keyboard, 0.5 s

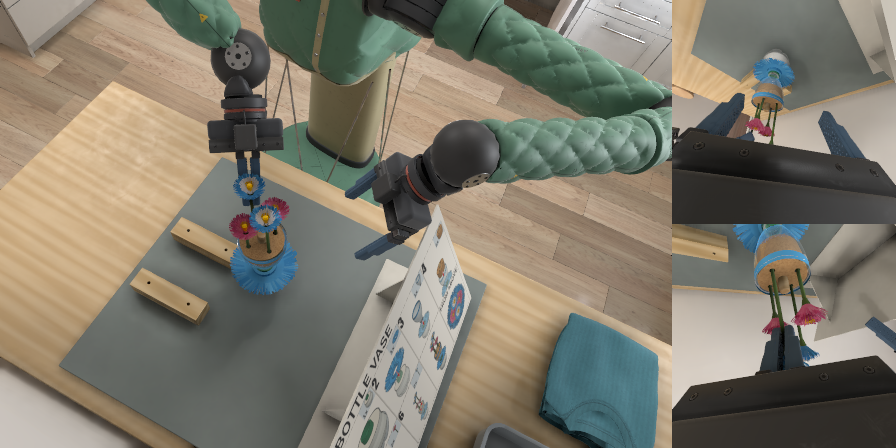R -76 672 405, 9 63 -77, 99 0 12, 5. L 96 679 372, -57 82 -8, 13 0 -99, 100. Base. Camera 1807, 8 88 47, 100 -9 0

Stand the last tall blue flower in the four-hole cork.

R> f2 s1 z10
